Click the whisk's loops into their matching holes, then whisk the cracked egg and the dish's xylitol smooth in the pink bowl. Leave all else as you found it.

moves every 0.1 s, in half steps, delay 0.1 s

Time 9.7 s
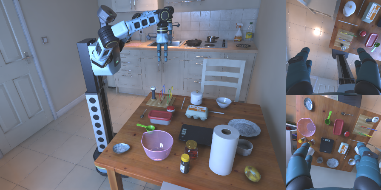C527 R525573505500600500513500599112t519434631i519566631m481566631r481434631e453538487 L549573626500600500487500401112t519566631i519434631m481434631r481566631e488534671

hold
R493510518506496502500t500508500i500492500m500492500r500508500 L494510498500510500500
R487522536513490506500t500512500i500488500m500488500r500512500 L488522493500522500500
R478546567528482512500t500511500i500489500m500489500r500511500 L479542481500544500500
R471566594542474515500t500511499i500490499m500490499r500511499 L473562473500562500500
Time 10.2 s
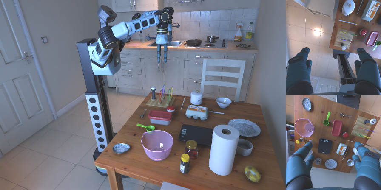C527 R523577511496600508507492599092t519446631i519555632m481555632r481445632e453539486 L547577625500600500474500403112t519566631i519434631m481434631r481566631e489534673

R465586618552468521500t500511500i500489500m500489500r500511500 L468578467500578500500
R460596630558464523500t500511500i500489500m500489500r500511500 L465588464500588500500e513526518
R457600637561464526500t500511500i500488500m500488500r500512500 L462592462498594499500e516528515
R457600640564462526500t500505500i500490500m500490500r500509500 L460594460497594500500e518530512
R456602641564462526500t500505500i500496500m500496500r500504500 L460594460497594500500e522534507
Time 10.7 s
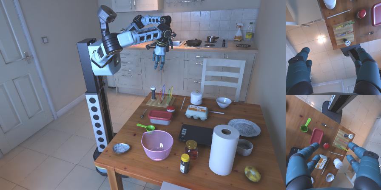C527 R516596537475588540488456589062t519461631i519539631m481539631r481461631e458548483 L541594617500600501424501435112t519566631i519434631m481434631r481566631e491539676

R458602643565462524500t500501500 L460594460499594502500e524536502
R455600643565464524500t500508499i500490499m500490499r500510499 L460594460499594502500e525538497
R453594642568468527500t500501500i500499500m500499500r500501500 L460594460499594502500e527538491
R446576641575480532500t500507500i500489499m500489499r500511499 L460594460499594502500e529540490
R440554639584494536500t500497500i500503500m500503500r500497500 L460594460497594500500e530540485
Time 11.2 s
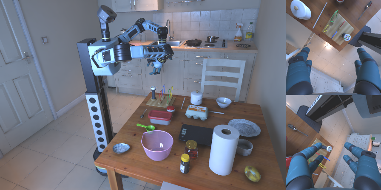C527 R508612562452561562482423562052t519466631i519534631m481534631r481466631e471563487 L534611610500600501401500486112t519566631i519434631m481434631r481566631e496546676

R431526637593508544500i500503500m500503500r500497500 L462592462497592500500e528538481
R424506634599520549500t500496500 L463586463498588499500e526538480
R419492630603528554500 L468570469498572499500
R423486625602536558500 L476550478500552500500
R437490608595544563500 L486530486500530500500
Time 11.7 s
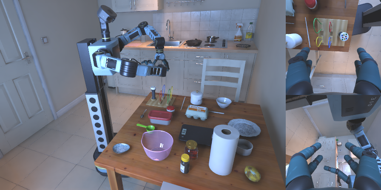C527 R492612591452488587517402496058t519463631i519537631m481537631r481463631e474587488 L528628603500600500409500542112t519566631i519434631m481434631r481566631e500553672

R455498585585552570500 L492514494500516500500
R483508553568562578500e433650516
R502516527555568585500e414632508
R517524508546570590500
R518532499539570595500
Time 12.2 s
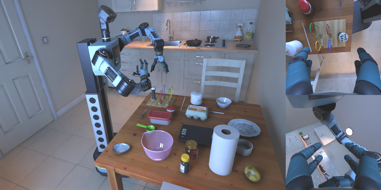C527 R491612600501441581547429448058t519463631i519537631m481537631r481463631e463616491 L527629602500600500411500546112t519566631i519434631m481434631r481566631e501554671

R509552489529566598500
R492574481520560603500
R474604469509552607500e362556500
R459626462501544611500e367532493
R451640458498538608500e381516492
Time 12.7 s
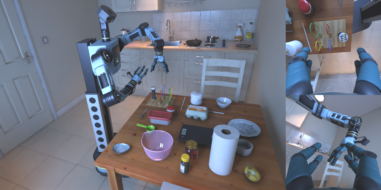C527 R492626596567455559553474420058t519463631i519537631m481537631r481463631e438630491 L527629602500600500411500546112t519566631i519434631m481434631r481566631e501554671

R453644463496532602500
R467644474496524582500
R483634486497516559500
R497610498498510534500
R506580502
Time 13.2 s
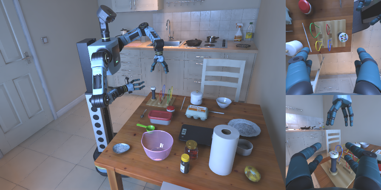C527 R487654590588497547547499412058t519463631i519537631m481537631r481463631e424633493 L527629602500600500411500546112t519566631i519434631m481434631r481566631e501554671

R506548502
hold
hold
R499502502
hold
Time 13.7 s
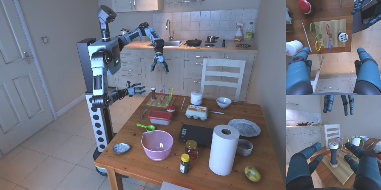C527 R488660591589500546546500411058t519463631i519537631m481537631r481463631e425634495 L527629602500600500411500546112t519566631i519434631m481434631r481566631e501554671

hold
hold
hold
R497498500 L496498502
hold
R496498502
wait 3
R503508502500502500500i500499500m500499500r500501500 L497510488499498502500t500494500i500506500m500506500r500494500
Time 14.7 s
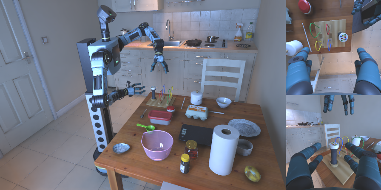C527 R488660591589500546546500411058t519463631i519537631m481537631r481463631e424634495 L527629603500600500411500546112t519566631i519434631m481434631r481566631e501553672

R508518509500506500500t500507499i500489499m500489499r500511499 L497522475500496503500t500488500i500512500m500512500r500488500
R519538518500512500500t500503500i500497500m500497500r500503500 L497546449502494504500t500488500i500512500m500512500r500488500
R527556524500516500500t500510499i500485498m500485498r500515498 L497566426503492505500t500489500i500511500m500511500r500489500
R535570530500520500500t500499500i500503500m500503500r500497500e516542577 L497584408502490507500t500489500i500511500m500511500r500489500
R539576534500522500500 L496594402502490507500t500489500i500511500m500511500r500489500
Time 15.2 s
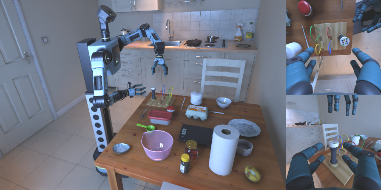C527 R492667594592499540540500408040t519470630i519527630m481527630r481473630e425640503 L527638593497600502410496542084t519549631i519449631m481449631r481551631e505558661

R542572534499522502500r500493501 L493604415501490506500t500489500i500511500m500511500r500489500
R543566532499520502500 L493608435t500489500i500511500m500511500r500489500e512564418
R544550528499516502500 L493596461t500489500i500511500m500511500r500489500
R545534523 L495576481498498499500t500488500i500511500m500511500r500489500
R548518520 L496546492t500488500i500512500m500512500r500488500
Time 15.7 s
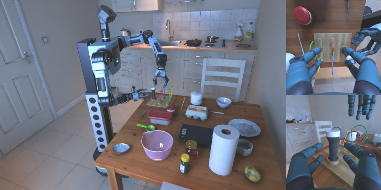C527 R501679600596499528528500404051t519466631i519534631m481534631r481466631e429646519 L526657581493600503408493538050t519532631i519465632m481465632r481535632e508570645

R547510517 L496524499t500489500i500512500m500512500r500488500
R547506515 Lt500494500i500507500m500507500r500493500
R543506514 Lt500497499i500506499m500506499r500494499
R534504512 Lt500496499i500505499m500505499r500495499
R525502507 Lt500492498i500511497m500511497r500489497
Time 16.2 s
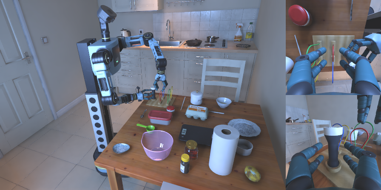C527 R509681602596499527527500404051t519466631i519534631m481534631r481466631e434646524 L526660580494600502408493538029t519521631i519476631m481476631r481524631e508572645

R515500504 Lt500498500i500504499m500504499r500496499
Lt500503501i500499501m500499501r500501501
hold
hold
Li500499500m500499500r500501500
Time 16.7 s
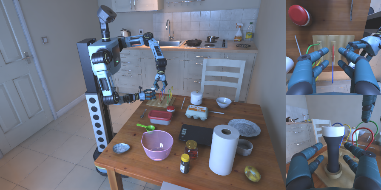C527 R512681603596500527527500404051t519466631i519534631m481534631r481466631e435646525 L526660580494600502408493538025t519521631i519479631m481479631r481521631e508571645

hold
Rt500506500i500494500m500494500r500506499
Rt500512500i500488500m500488500r500512499
Rt500512500i500488500m500488500r500512500
Rt500511500i500488500m500488500r500511500
Rt500502500i500498500m500498500r500502500
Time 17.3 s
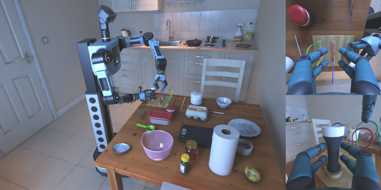C527 R512681603596500527527500404027t519479631i519522631m481522631r481478631e435646525 L526660580494600502408493538026t519521631i519479631m481479631r481521631e508571645

Rt500509498i500486496m500486496r500514496
Rt500521491i500468485m500469485r500531485
Rt500531483i500455470m500455470r500544471
Rt500531482i500455468m500455468r500544469
hold
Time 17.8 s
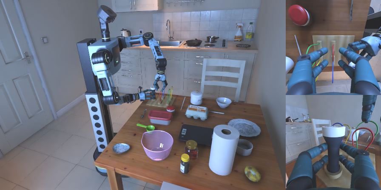C527 R512681603596500527527500404021t519482629i519520631m481519630r481482630e435646525 L526660580494600502408493538026t519521631i519479631m481479631r481521631e508571645

hold
L500504500t500494500i500505500m500505500r500495500
L500510500
L499518502t500494500
L497526500t500494500i500505500m500505500r500495500
L497528500500502500500t500494500i500505500m500505500r500495500
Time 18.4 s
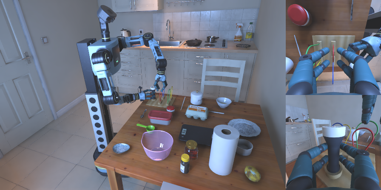C527 R512681603596500527527500404021t519482629i519520631m481519630r481482630e435646525 L526662580494600502408493538013t519514631i519484631m481484631r481516631e508573644

L497526500t500494500i500505500m500505500r500495500
L497518500t500494500i500505500m500505500r500495500
Lt500494500i500505500m500505500r500495500
L499504502i500505500m500505500r500495500
Li500505500m500505500r500495500
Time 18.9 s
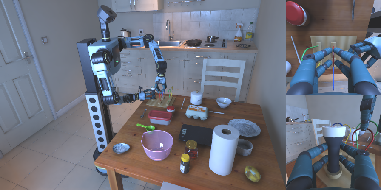C527 R512681603596500527527500404021t519482629i519520631m481519630r481482630e435646525 L526666580494600502408493539000t519505632i519491631m481491631r481509631e508575644

Lt500498499i500501499m500501499r500499499
Lt500495498i500505498m500505498r500495498
L497498500m500505497
L497492500t500496498i500505498m500505498r500495498
Rt500529484i500455467m500455467r500542470 L498482499
L500466500
L500440500
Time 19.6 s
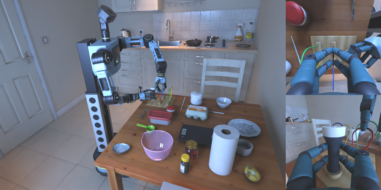C527 R512681603596500527527500404021t519482629i519519630m481519630r481482630e435646525 L526664580494600502408493539000t519504631i519491631m481492631r481508631e508574644

L500412500
L500382500t500497499i500504498
L499362502500498500500e488426521
L496360505500486500500t500498499
L494374508501470498500
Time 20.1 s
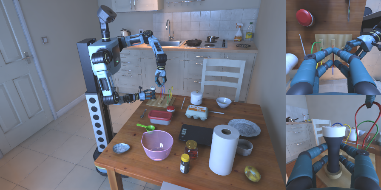C527 R512681603596500527527500404021t519482629i519519630m481519630r481482630e435646525 L526645580494600502408494538000t519504631i519491631m481492631r481508631e507562648

L490406515503444500500
L488438524503418500500
L486464530504398498500
L485478534502386497500e483460530
L485484534502380497500e480458528
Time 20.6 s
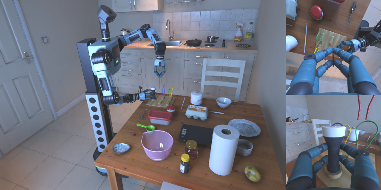C527 R512681603596500527527500404021t519482629i519519630m481519630r481482630e435646525 L525630584495600500400495494000t519504631i519491631m481492631r481508631e504553654

L484486536502378497500e479456527
L484486536502378497500e478458524
L484486536502378497500e475458521
L484488536504378498500e473458517
L483488537504380498500i500503498
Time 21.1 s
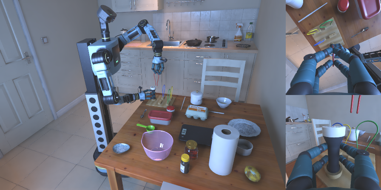C527 R512681603596500527527500404021t519482629i519519630m481519630r481482630e435646525 L522628591498600499436498423000t519504631i519491631m481492631r481508631e499544660

L481490543504394498500
L477494551502414497500
L478496554501444498500
L480500548501468498500
L487500533
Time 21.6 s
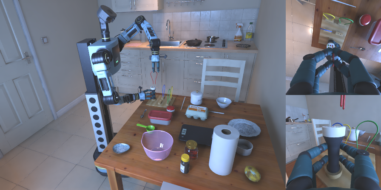C527 R512681603596500527527500404021t519482629i519519630m481519630r481482630e435646525 L519626601500600499493499400000t519504631i519491630m481492631r481508631e494538666

hold
hold
hold
hold
hold
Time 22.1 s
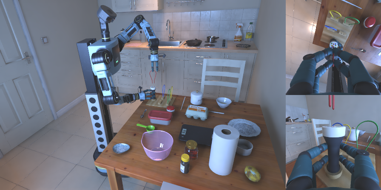C527 R512681603596500527527500404021t519482629i519519630m481519630r481482630e435646525 L518626603500600500495500400000t519504631i519491630m481492631r481508631e493538668

hold
L496502499
L494506498499498502500
L494514498497496500500
L494522498496496502500
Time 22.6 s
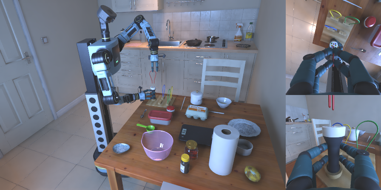C527 R512681603596500527527500404021t519482629i519519630m481519630r481482630e435646525 L517628603500600499497499400000t519504631i519491630m481492631r481508631e493538667

L494528498
L494530498497498500500
L496526499e513518503
L497520500e513520506
Le511518506
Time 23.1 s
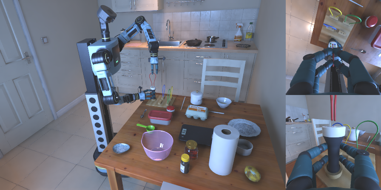C527 R512681603596500527527500404021t519482629i519519630m481519630r481482630e435646525 L517633603499600498498498400000t519504631i519491630m481492631r481508631e495541668

hold
hold
hold
Rt500528485i500455466r500542471 L498500499
L498502499
L498506499
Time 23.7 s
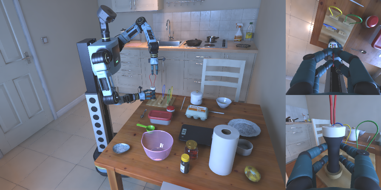C527 R512681603596500527527500404021t519482629i519519630m481519630r481482630e435646525 L517633603499600497498497400000t519504631i519491630m481492631r481508631e496542668

L498508499
L498512499
L497516500
L497516500
L497514500
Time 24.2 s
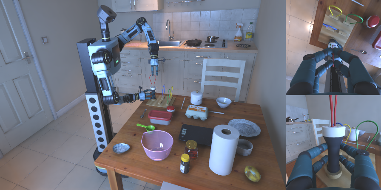C527 R512681603596500527527500404021t519482629i519519630m481519630r481482630e435646525 L517636603499600498498498400000t519504631i519491630m481492631r481508631e497543667

L498510499
hold
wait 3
Lt500500499i500502499m500504498r500496498
Lt500505500i500498500m500499499r500501499
Lt500510500i500494501m500495500r500505500
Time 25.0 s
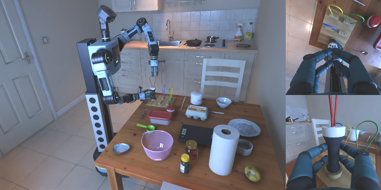C527 R512681603596500527527500404021t519482629i519519630m481519630r481482630e435646525 L517637603499600497498497400000t519505631i519491630m481492631r481508631e497544667

Lt500511500i500493501m500494500r500506500
Lm500494500r500506500
Lt500503500m500497500r500503500
Li500499500
L497498500
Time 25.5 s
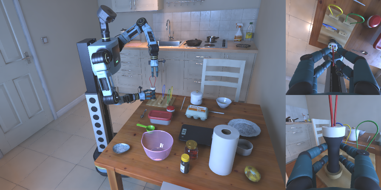C527 R512681603596500527527500404021t519482629i519519630m481519630r481482630e435646525 L517637603499600497498497400016t519516631i519484631m481485631r481515631e497544667

L497494500501498498500
L497488500504498498500t500499500i500501500
L497486500
L497488500504498498500
hold
hold
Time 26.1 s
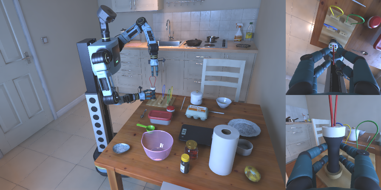C527 R512681603596500527527500404021t519482629i519519630m481519630r481482630e435646525 L517636603501600500499500400014t519515631i519485631m481485631r481515631e497542666

hold
hold
Lt500484496i500518492m500518492r500482492
Lt500480493
Li500517492m500517492r500483492
Li500513492m500513492r500487492
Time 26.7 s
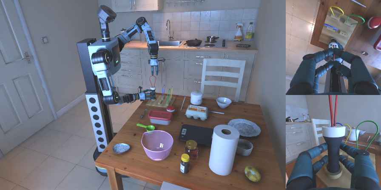C527 R512681603596500527527500404021t519482629i519519630m481519630r481482630e435646525 L517636603501600500499500400000t519504628i519493628m481495627r481506627e497542666

hold
Lm500513492
Li500514492m500513492r500487492
Ri500455465m500455465
Li500514492r500487492
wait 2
L498502499
L498506499
L498510499
L497514500
L497514500
L497516500
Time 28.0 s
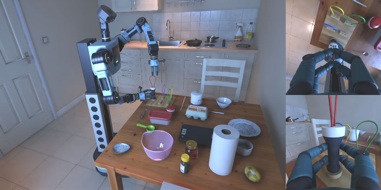C527 R512681603596500527527500404021t519482629i519519630m481519630r481482630e435646525 L517637603501600500499500400000t519504628i519493628m481496626r481504626e497543666

L497516500e510520503
L498520499e513526506
L498522499e515526504
L499526502
R500500500 L500500500500500500500
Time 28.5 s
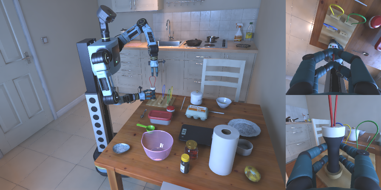C527 R512681603596500527527500404021t519482629i519519630m481519630r481482630e435646525 L517639603500600500499500400000t519504628i519493628m481496624r481504624e499546667

Lm500515492r500485492
L500498500r500485491
Lm500514492r500486492
Lm500513493r500487493
L497502500m500512494r500488494
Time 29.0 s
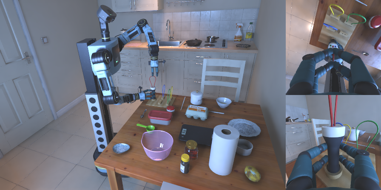C527 R512681603596500527527500404021t519482630i519519630m481519630r481482630e435646525 L517638603500600500499500400000t519504628i519493628m481496625r481504625e499546667

Lt500496498i500509495m500506497r500494497
L497502500501500498500t500502502i500497503m500492506r500508506
Li500496503m500486506r500514506
L499502502t500501502i500497503r500514506
L499502502t500499501i500500502
Li500502501r500504501
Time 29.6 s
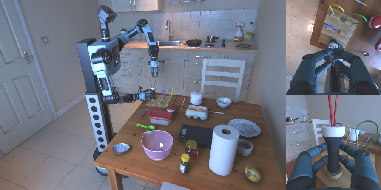C527 R512681603596500527527500404021t519482630i519519630m481519630r481482630e435646525 L517639603500600500499500400000t519506631i519490631m481484631r481516631e499546667

Li500504500
Lt500499500i500505500
Lt500497499i500504498m500504499r500496499
Lt500494497i500508496m500508497r500491497
Lt500498499i500503499m500504500r500496500
Lt500499500i500503500m500503501r500497501
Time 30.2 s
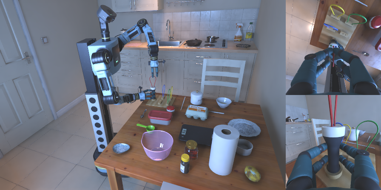C527 R512681603596500527527500404021t519482630i519519630m481519630r481482630e435646525 L517638603501600500499500400000t519505631i519493631m481487629r481512630e499546667

Lr500498501
Lm500503501r500497501
L497498500m500504500r500496500
L497496500m500505500r500495500
L498492499m500505500r500495500
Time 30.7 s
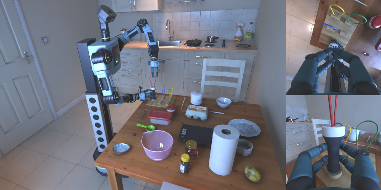C527 R512681603596500527527500404021t519482630i519519630m481519630r481482630e435646525 L517638603501600500499500400000t519506632i519493632m481491631r481509631e499546667

L498492499m500503500r500499500
L498490499t500495498i500507497m500505498r500495498
Li500508497m500505497r500495497
Lt500495498m500505497r500494497
Lt500495498
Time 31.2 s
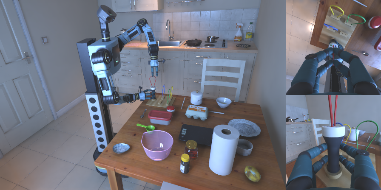C527 R512681603596500527527500404021t519482630i519519630m481519630r481482630e435646525 L517637603501600500499500400000t519505632i519493632m481494630r481506630e498545667

Lr500497499
Lt500496498i500507497m500501499r500499499
hold
Lm500499500r500501500
L499494502t500499498i500504497m500497500r500503500
L500484500t500507500i500495499m500490502r500511502
L511474499500490500500t500514500i500487500m500483502r500518502e493488497
L530466498502472501500t500515500i500485500m500484501r500516501
L560468499503446502500m500490500
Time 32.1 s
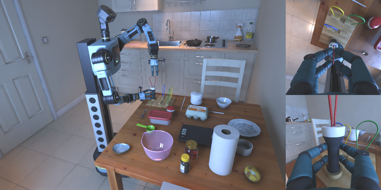C527 R512681603596500527527500404021t519482630i519519630m481519630r481482630e435646525 L519634603500600500504500400017t519517631i519484631m481481631r481519631e497544667

L591476498505418504500m500496500r500504500
L614488499506398502500t500501500i500498500r500501500e526532464
L628494500506386502500m500501500e532546457
L629502498506384502500r500499500e537562453
L625510500506386502500e535564443
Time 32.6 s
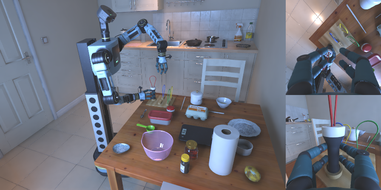C527 R512681603596500527527500404021t519482630i519519630m481519630r481482630e435646525 L537631603497600503556504417027t519522631i519478631m481477631r481523631e502550661

L604536501506404502500e532572447
L576570502504428501500e529580457
L544604502503456500500t500499500i500501500m500501500r500499500e525584469
L519626502
L504622501
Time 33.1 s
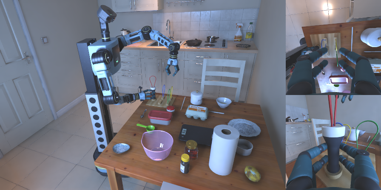C527 R512681603596500527527500404021t519482630i519519630m481519630r481482630e435646525 L554644603492600503591509459026t519521631i519479631m481478631r481522631e507564653

L499602502
L497568500
L497538500500500497500
hold
hold
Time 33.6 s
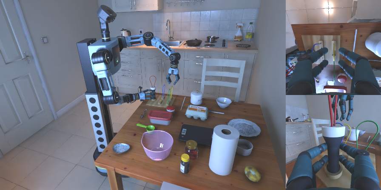C527 R512681603596500527527500404021t519482630i519519630m481519630r481482630e435646525 L555658603493600503591508460025t519521631i519479631m481479631r481521631e509572651

hold
hold
Lt500499500i500501500
L497504500t500495500i500505500m500504500r500496500
L497510500
L497520500t500495500i500505500m500504500r500496500
